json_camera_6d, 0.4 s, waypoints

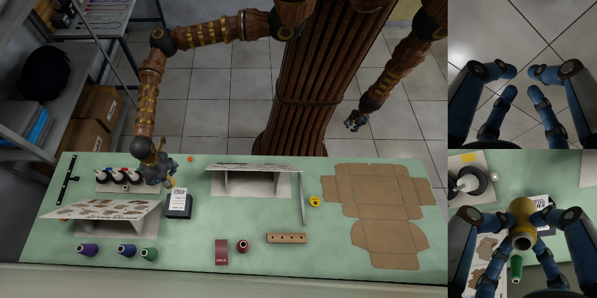R -264 125 1059, 5 46 89, 55 73 -41, 35, tips 0 -28 177, 28 0 177, 1 27 177, -26 0 177. L 960 -169 1784, 5 46 89, -100 -3 7, 30, tips 0 24 178, 25 0 179, 0 -25 179, -25 0 179. Base. Camera 1975, -5 -46 -89
{"right": {"position": [-0.264, 0.125, 1.059], "rotation": [0.834, -0.510, 0.212, 0.550, 0.729, -0.407], "gripper": 0.035, "thumb": [0.000, -0.028, 0.177], "index": [0.028, 0.000, 0.177], "middle": [0.001, 0.027, 0.177], "ring": [-0.026, 0.000, 0.177]}, "left": {"position": [0.960, -0.169, 1.784], "rotation": [-0.060, 0.887, -0.458, -0.997, -0.030, 0.072], "gripper": 0.030, "thumb": [0.000, 0.024, 0.178], "index": [0.025, 0.000, 0.179], "middle": [0.000, -0.025, 0.179], "ring": [-0.025, 0.000, 0.179]}, "base": [0.000, 0.000, 0.000]}

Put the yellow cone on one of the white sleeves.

{"right": {"position": [-0.393, 0.051, 1.069], "rotation": [0.743, -0.609, 0.275, 0.667, 0.647, -0.369], "gripper": 0.020, "thumb": [0.000, -0.006, 0.165], "index": [-0.004, 0.002, 0.158], "middle": [-0.001, -0.005, 0.158], "ring": [0.005, 0.000, 0.157]}, "left": {"position": [0.961, -0.169, 1.784], "rotation": [-0.060, 0.887, -0.458, -0.997, -0.030, 0.072], "gripper": 0.030, "thumb": [0.000, 0.025, 0.178], "index": [0.025, 0.000, 0.179], "middle": [0.000, -0.025, 0.179], "ring": [-0.025, 0.000, 0.179]}, "base": [0.000, 0.000, 0.000]}
